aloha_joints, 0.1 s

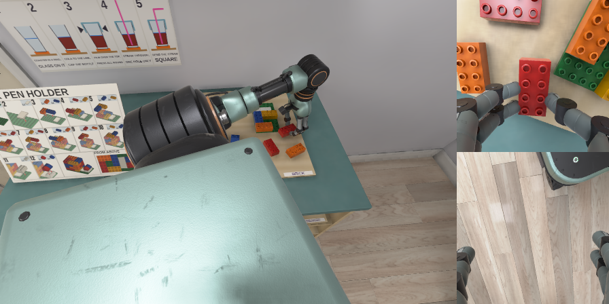R joints -27 19 100 17 -72 -67, 249 -332 608, 0 0 -100, 34 94 0, 126, tips 0 -75 146, 12 74 147, -12 74 147. L joints 15 44 89 44 -104 -85, 468 485 855, -1 0 -100, -10 99 0, 25, tips 0 21 144, 12 -21 146, -12 -21 146. Torso joints 702. Base. Head 71 55. Camera 76 68 1452, 19 54 -82, 94 -33 0
[0.255, 0.769, 1.553, 0.769, -1.818, -1.478, 0.20, 0.000, 0.021, 0.144, 0.012, -0.021, 0.146, -0.012, -0.021, 0.146, -0.476, 0.326, 1.739, 0.305, -1.256, -1.163, 1.00, 0.000, -0.075, 0.146, 0.012, 0.074, 0.147, -0.012, 0.074, 0.147, 0.702, 0.000, 0.000, 0.000, 1.235, 0.968]

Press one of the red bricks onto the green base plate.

[0.239, 0.844, 1.545, 0.845, -1.798, -1.136, 0.08, 0.000, -0.009, 0.129, 0.012, 0.005, 0.136, -0.012, 0.005, 0.136, -0.475, 0.326, 1.739, 0.305, -1.256, -1.163, 1.00, 0.000, -0.075, 0.146, 0.012, 0.074, 0.147, -0.012, 0.074, 0.147, 0.702, 0.000, 0.000, 0.000, 1.235, 0.968]
